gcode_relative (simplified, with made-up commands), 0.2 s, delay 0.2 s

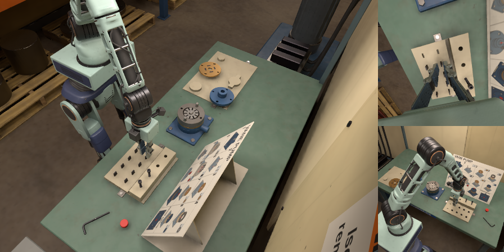R 412 -193 56, 0 1 -100, 100 -2 0, 16. Base. Camera 809 -616 924, -29 55 -78, 86 51 4

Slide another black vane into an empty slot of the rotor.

G91 G1 X0.0 Y0.0 Z-1.8
